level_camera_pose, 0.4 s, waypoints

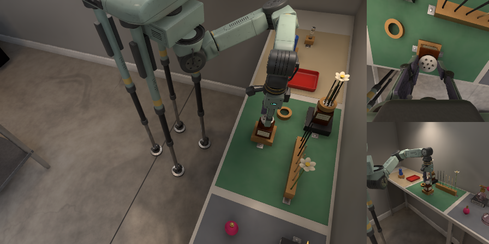R 211 745 538, 0 100 0, -19 0 -98, 42. Base. Camera 868, -10 81 58, 99 12 0
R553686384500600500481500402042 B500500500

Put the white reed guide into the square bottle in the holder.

R553689384500600500481500402039
